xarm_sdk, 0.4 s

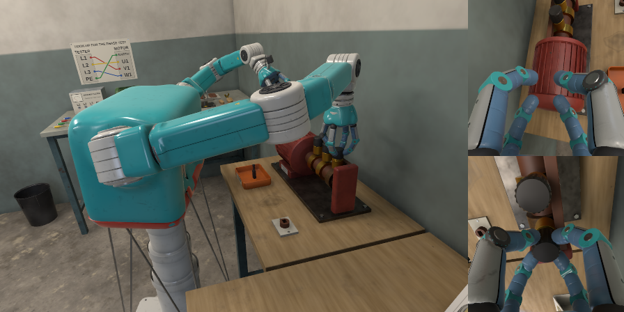R 536 -31 183, 1 -1 -100, 77 -63 1, 23, tips 0 -17 121, 17 0 122, 0 19 122, -19 0 122. L 418 246 274, 49 -57 -66, -56 -79 26, 28, tips 0 20 123, 20 0 124, 0 -21 123, -21 0 123. Base. Camera 320 -767 505, -8 91 -40, 100 6 -8
right.set_servo_cartesian([536.2, -30.9, 182.7, 179.2, -0.1, 50.6])
right.set_gripper_position(157)
right.move_thumb(0.0, -17.4, 121.4)
right.move_index(17.3, 0.0, 121.7)
right.move_middle(0.0, 19.2, 122.1)
right.move_ring(-19.3, 0.0, 121.9)
left.set_servo_cartesian([418.5, 245.6, 273.8, 158.6, -44.7, -20.2])
left.set_gripper_position(187)
left.move_thumb(0.0, 20.2, 122.7)
left.move_index(20.4, 0.0, 123.5)
left.move_middle(0.0, -21.0, 123.3)
left.move_ring(-20.6, 0.0, 123.2)
base.move(0.0, 0.0, 0.0)

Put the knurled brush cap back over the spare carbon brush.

right.set_servo_cartesian([538.7, -30.5, 182.1, 179.9, -0.8, -4.7])
right.set_gripper_position(53)
right.move_thumb(-1.0, 3.6, 108.4)
right.move_index(-11.7, 3.0, 101.7)
right.move_middle(-5.0, -16.7, 95.1)
right.move_ring(17.8, 2.0, 92.8)
left.set_servo_cartesian([418.9, 245.9, 273.5, 158.6, -44.7, -20.2])
left.set_gripper_position(191)
left.move_thumb(0.0, 20.3, 122.7)
left.move_index(20.3, 0.0, 123.6)
left.move_middle(0.0, -21.1, 123.3)
left.move_ring(-20.7, 0.0, 123.2)
base.move(0.1, 0.0, 0.0)
